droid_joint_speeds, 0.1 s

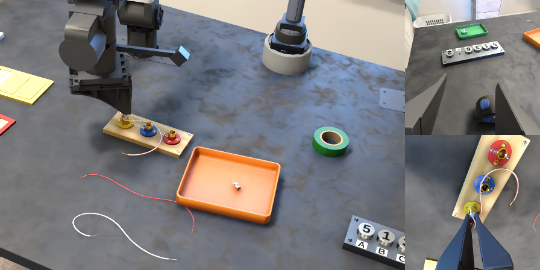R joints 4 2 119 59 91 69, 311 -241 48, 0 -1 -100, 90 43 0, 10. L joints -54 -28 164 20 27 105, 297 334 105, 83 -37 -42, -48 -86 -19, 75. Camera 1079 53 705, -74 -15 -66, -25 97 6

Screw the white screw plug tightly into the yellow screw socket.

[0.00, -0.33, 0.33, 0.01, 0.02, 2.21, 0.90, 0.00, 0.00, 0.00, 0.00, 0.00, 0.00, 0.00]
